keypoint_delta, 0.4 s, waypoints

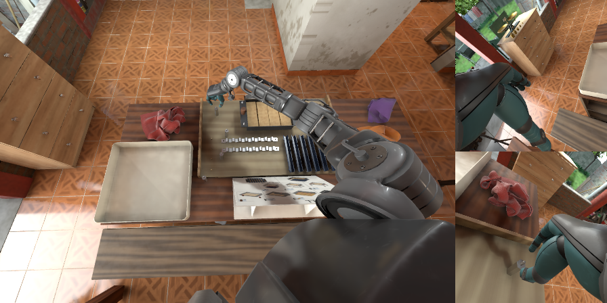R -63 713 558, 1 100 0, -96 1 28, 20, tips 15 22 124, 15 72 126, 6 43 74, -10 40 66. L -507 336 -254, 0 100 0, 77 0 -64, 96, tips 15 12 123, 21 -106 124, 4 -106 125, -13 -107 122. Base. Head -50 68. Camera 1659, 0 93 37, 100 0 0

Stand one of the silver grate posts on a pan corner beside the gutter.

R501539500496500500505500498t500500500i500500500m500500500r500500500 L500500500500500500500500500 B500500500
